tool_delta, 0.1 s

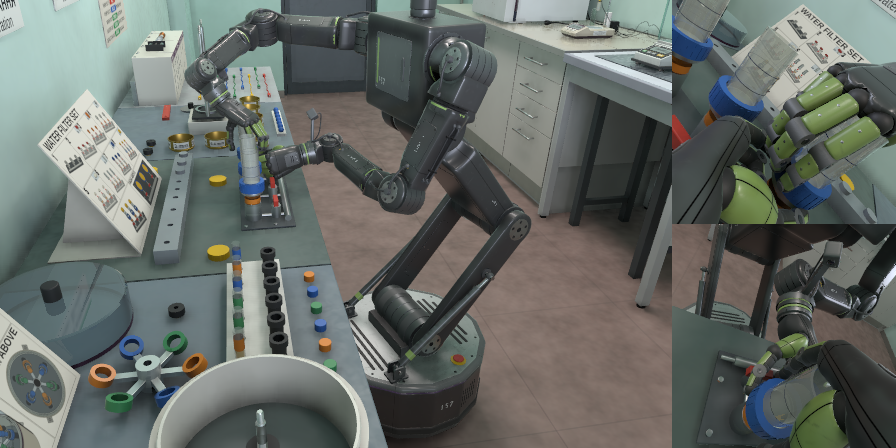R -239 522 1419, 0 100 -1, 98 0 -19, 68, tips 15 5 124, 22 89 126, 4 88 125, -13 88 122, -27 87 110. L -228 552 1415, -88 22 42, 43 0 90, 29, tips 15 -17 125, 15 -77 125, 6 -45 63, -11 -43 56, -22 -41 51. Base. Camera 1409, 0 47 88, 100 -1 0

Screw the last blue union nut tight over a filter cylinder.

R500500500500501449499t500500500i500500500m500501500r500500500l499504499 L501501501500500500485t503484498i503519496m500500501r500500500l501501501 B500500500
